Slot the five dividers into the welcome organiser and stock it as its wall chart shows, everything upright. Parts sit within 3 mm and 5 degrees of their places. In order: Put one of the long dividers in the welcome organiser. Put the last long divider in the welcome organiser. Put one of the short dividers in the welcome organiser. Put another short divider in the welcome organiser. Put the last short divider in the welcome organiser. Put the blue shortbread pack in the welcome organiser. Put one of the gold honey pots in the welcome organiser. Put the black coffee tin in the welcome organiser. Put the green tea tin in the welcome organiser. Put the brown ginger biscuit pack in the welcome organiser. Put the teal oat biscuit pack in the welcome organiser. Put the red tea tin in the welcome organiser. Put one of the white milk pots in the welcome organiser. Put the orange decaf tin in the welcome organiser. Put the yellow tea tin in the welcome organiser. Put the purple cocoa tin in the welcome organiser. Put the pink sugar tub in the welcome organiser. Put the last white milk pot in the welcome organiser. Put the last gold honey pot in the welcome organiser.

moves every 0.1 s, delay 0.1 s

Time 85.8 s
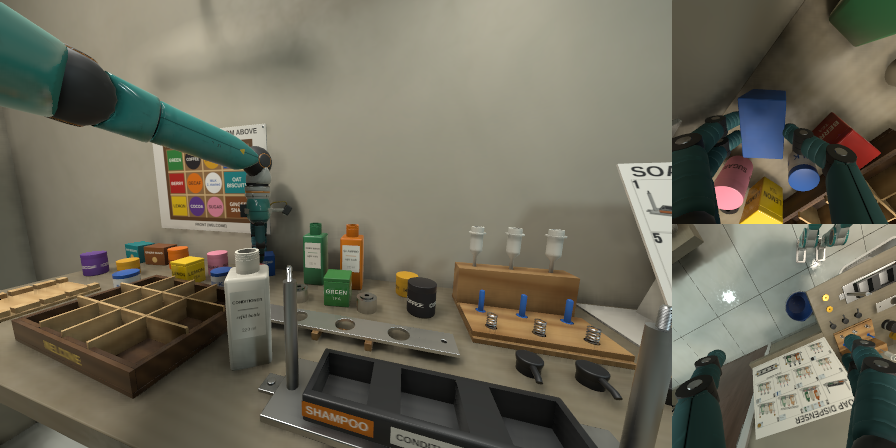C509 R617449248499600500424499565126t500425646i512574647m488574647e598426184 L451541389500600500535500406042t500507645i512448646m488448646e413467327 E540508

L500465495500492500500t500495498i500503500m500503500
L500465490500482500500
L500472484500473500500t500495498
L499483478500463500500
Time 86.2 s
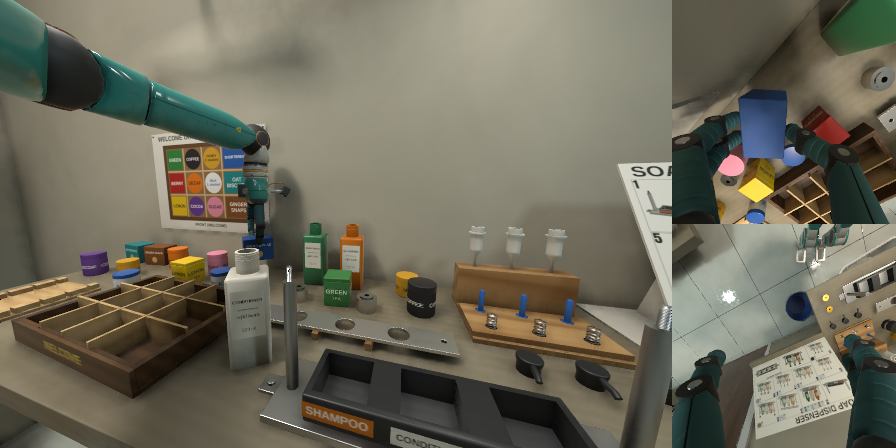C509 R617449248500600500424499565126t500425646i512574647m488574647e598426184 L451526386500600500552500415044t500509645i512447646m488447646e408461324 E540508

L499492474500456500500
L498498472500452500500
L498500471500451500500
L499500471499450500500
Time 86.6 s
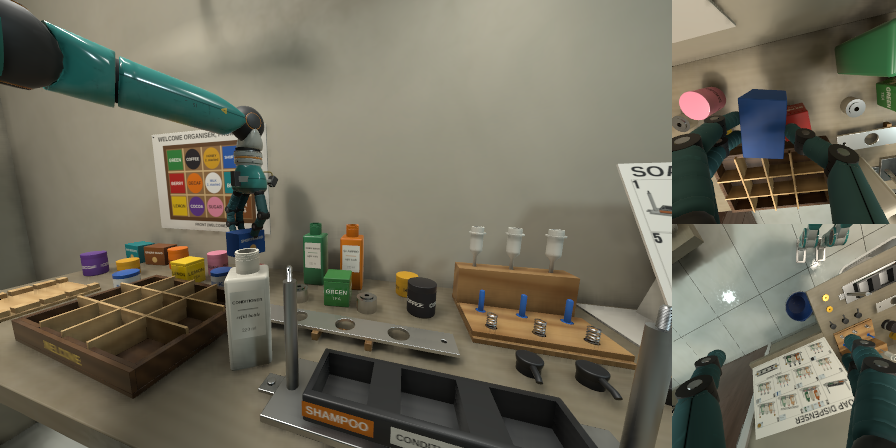C509 R617449248499600500424499565126t500425646i512574647m488574647e598426184 L451523375500600501593500463044t500508645i512447646m488447646e400457318 E540508

L499500471499450500500
L499500472500450500500
L499501472500451500500
L499503471500451500500
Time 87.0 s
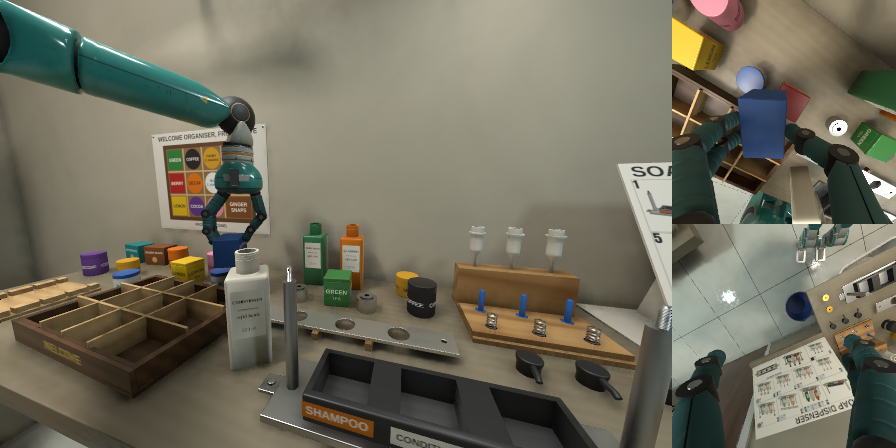C509 R617449248499600500424499565126t500425646i512574647m488574647e598426184 L450523363500600501594500535044t500508645i512447646m488447646e393455313 E540508

L499505472500452500500
L499509476500457499500
L499511480500465500500
L499509486499475500500
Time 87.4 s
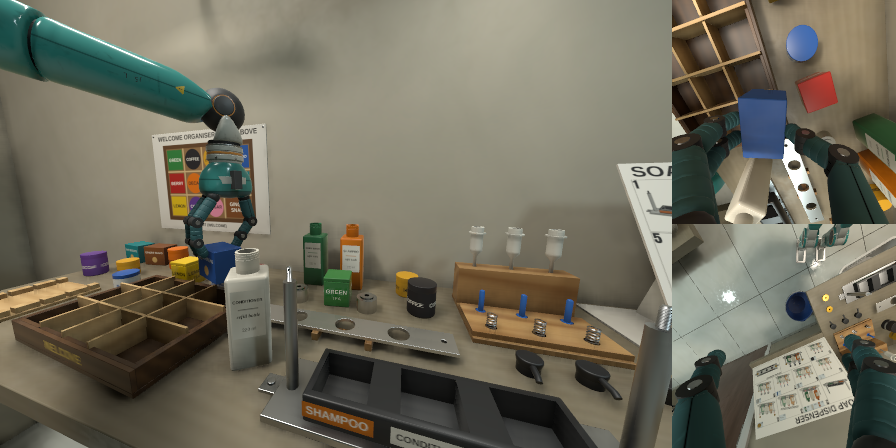C509 R617449248499600500424499565126t500425646i512574647m488574647e598426184 L450526353501600501558499581044t500508645i512447646m488447646e390453309 E540508

L500506492499484500500
L499503496
L500501498500498500500
L500500500
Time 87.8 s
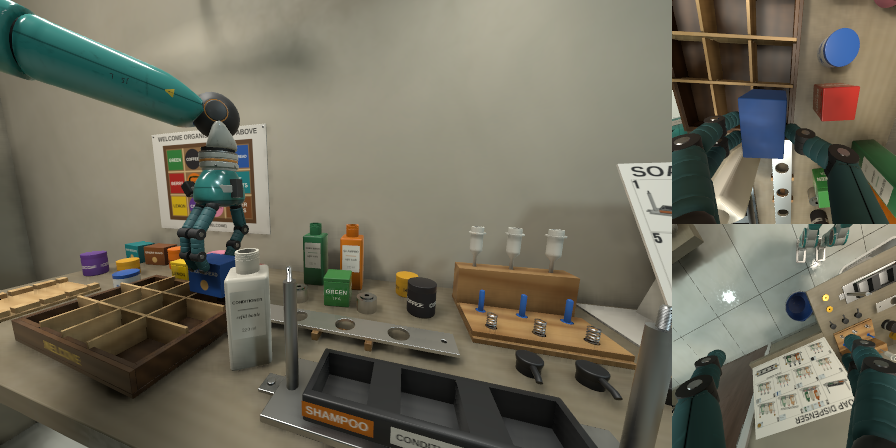C509 R617449248499600500424499565126t500425646i512574647m488574647e598426184 L449529348500600500535500594044t500508645i512447646m488447646e389453307 E540508

hold
hold
hold
L501504501
L502510502500501501500
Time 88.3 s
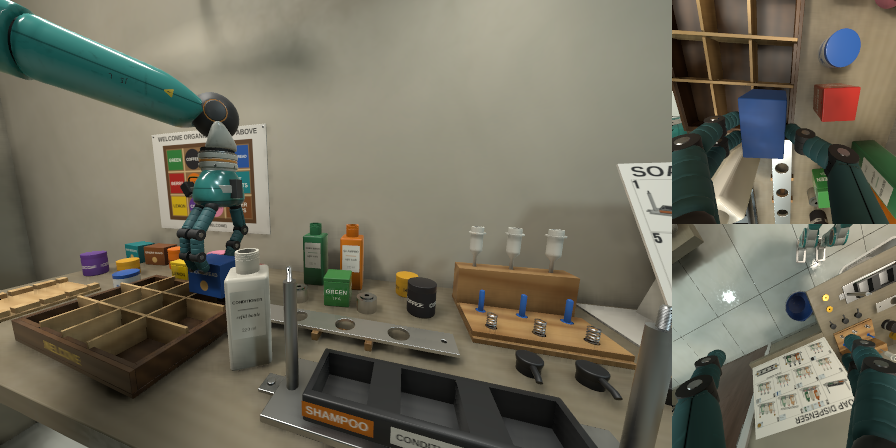C509 R617449248500600500424499565126t500425646i512574647m488574647e598426184 L450529348500600500535500594044t500508645i512447646m488447646e389453308 E540508

L501517502
L501521501
L500519500
L500514500
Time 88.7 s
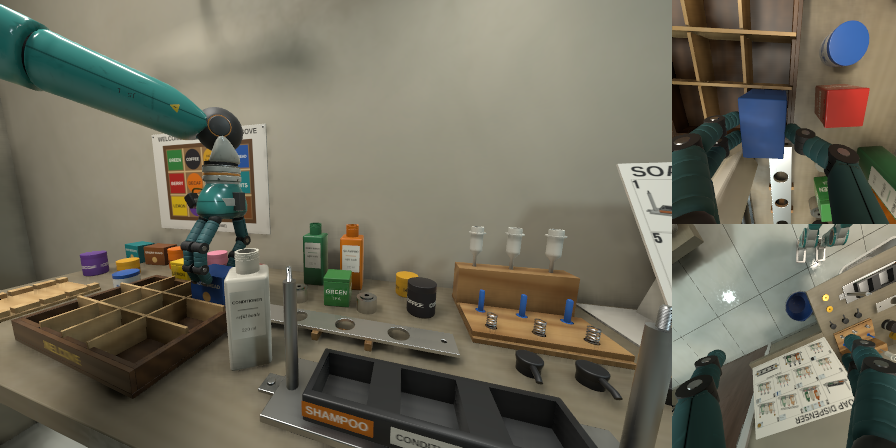C509 R617449248500600500424499565126t500425646i512574647m488574647e598426184 L450536349500600500536500593044t500508645i512447646m488447646e390455310 E540508

L500509500
L500505500
L500502500
hold
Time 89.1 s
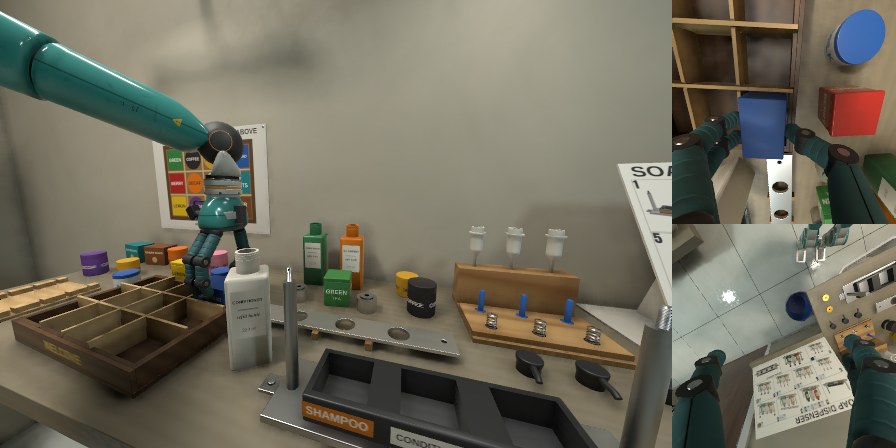C509 R617449248500600500424499565126t500425646i512574647m488574647e598426184 L450540349500600500536500593044t500508644i512447646m488447646e391456311 E540508

hold
Lt500506500i500494500m500494500
Lt500509500i500493500m500493500
Li500492499m500492499
Lt500504500i500497500m500497500
